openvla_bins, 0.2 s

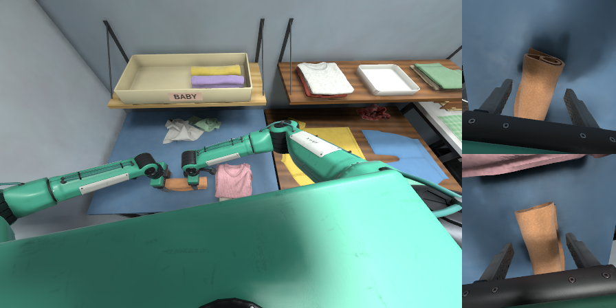R -180 134 798, -8 51 86, 5 86 -51, 82. L -322 143 793, 8 49 87, -5 -87 49, 82. Base. Camera 807, 0 -50 -87

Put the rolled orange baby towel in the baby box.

128 132 136 128 128 128 190 127 133 137 128 128 128 189 128 128 128
